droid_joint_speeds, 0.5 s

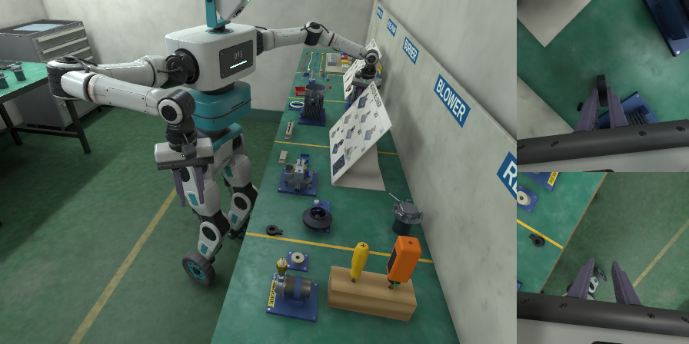R joints 20 102 -22 109 -79 86 58, 342 -492 190, 0 0 -100, -69 -72 0, 36. L joints 97 64 -122 52 -71 72 -114, 472 609 67, 0 0 -100, -99 14 0, 17. Torso joints 381. Base. Camera 812 -912 713, -43 69 -58, 84 54 0

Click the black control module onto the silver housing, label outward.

[0.00, -0.01, 0.01, 0.00, 0.00, 0.01, 0.00, 0.72, 0.55, 0.12, 0.12, 0.33, -0.27, 0.55, 0.05, 1.00, 0.000, 0.000, 0.000, 0.000]
